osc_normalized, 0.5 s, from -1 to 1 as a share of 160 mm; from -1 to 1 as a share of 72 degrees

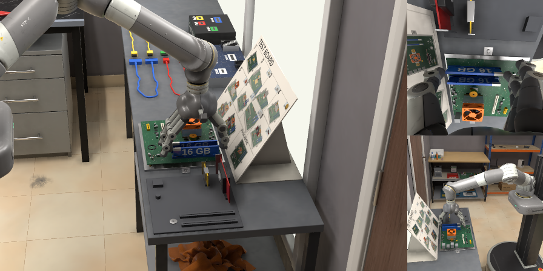R 663 84 64, 0 0 -100, -100 9 0, 134, tips 0 -81 177, 30 96 176, 0 77 179, -30 95 176. Camera 271 -1519 1106, 21 83 -52, 97 -23 3

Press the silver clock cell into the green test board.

[0.001, 0.002, 0.181, 0.000, 0.000, 0.000, -0.82, 0.000, -0.006, -0.005, 0.000, 0.140, -0.096, 0.000, 0.014, -0.007, 0.000, 0.143, -0.095]
